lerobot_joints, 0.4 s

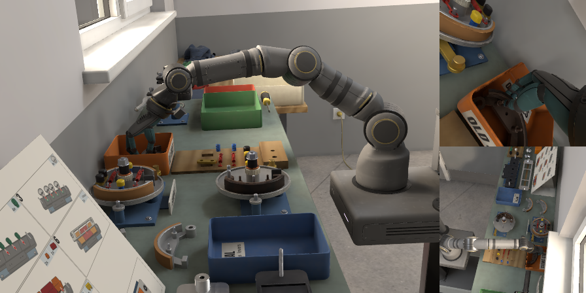R joints 15 47 34 55 -27 48 0, 676 46 36, -1 -5 -100, 97 22 -2, 4, tips 12 30 104, 20 46 105, 5 48 105. Torso joints 411. Base. Camera 452 1192 463, 2 -94 -34, -100 -1 -5
{"j1.pos": 14.7, "j2.pos": 47.4, "j3.pos": 33.8, "j4.pos": 54.6, "j5.pos": -26.6, "j6.pos": 47.9, "j7.pos": -0.4, "grip.pos": 6, "thumb_x.pos": 11.6, "thumb_y.pos": 29.9, "thumb_z.pos": 104.4, "index_x.pos": 19.7, "index_y.pos": 46.2, "index_z.pos": 105.4, "middle_x.pos": 5.2, "middle_y.pos": 47.6, "middle_z.pos": 105.2, "t1.pos": 410.7, "forward.pos": 0.0, "left.pos": 0.0, "turn_left.pos": 0.0}

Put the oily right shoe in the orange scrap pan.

{"j1.pos": 15.0, "j2.pos": 47.2, "j3.pos": 33.4, "j4.pos": 56.6, "j5.pos": -26.8, "j6.pos": 46.0, "j7.pos": 0.2, "grip.pos": 0, "thumb_x.pos": 15.4, "thumb_y.pos": 47.9, "thumb_z.pos": 97.5, "index_x.pos": 18.2, "index_y.pos": 39.1, "index_z.pos": 102.6, "middle_x.pos": 4.6, "middle_y.pos": 39.5, "middle_z.pos": 101.2, "t1.pos": 410.8, "forward.pos": -0.1, "left.pos": 0.0, "turn_left.pos": 0.0}
